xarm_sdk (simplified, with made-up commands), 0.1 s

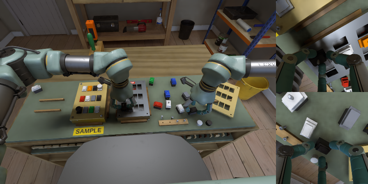R 392 -278 63, -1 0 -100, 21 -98 0, 38, tips 0 -27 147, 23 14 147, -23 13 146. L 421 35 85, 5 0 -100, 100 0 5, 26, tips 0 19 146, 20 -11 146, -19 -10 146. Base. Head -4 52. Camera 101 -7 581, 61 -4 -79, -7 -100 0
right.set_servo_cartesian([391.6, -278.5, 62.9, 180.0, 0.3, 11.9])
right.set_gripper_position(225)
right.move_thumb(0.0, -26.8, 146.5)
right.move_index(23.3, 13.5, 146.7)
right.move_middle(-23.1, 13.5, 146.4)
left.set_servo_cartesian([421.3, 34.6, 85.1, 176.9, 0.3, 90.2])
left.set_gripper_position(154)
left.move_thumb(0.0, 19.0, 145.8)
left.move_index(19.8, -10.7, 146.1)
left.move_middle(-18.5, -10.1, 145.9)
base.move(0.0, 0.0, 0.0)
head.move(-3.8, 52.1)

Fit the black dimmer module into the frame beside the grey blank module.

right.set_servo_cartesian([391.1, -278.0, 54.3, 180.0, 0.2, 12.0])
right.set_gripper_position(223)
right.move_thumb(0.0, -26.1, 146.7)
right.move_index(22.7, 13.3, 146.6)
right.move_middle(-22.4, 13.6, 146.3)
left.set_servo_cartesian([421.0, 34.6, 85.3, 176.9, 0.3, 90.1])
left.set_gripper_position(207)
left.move_thumb(0.0, 23.6, 146.0)
left.move_index(22.8, -13.1, 146.0)
left.move_middle(-21.6, -12.5, 145.9)
base.move(-0.1, 0.1, 0.0)
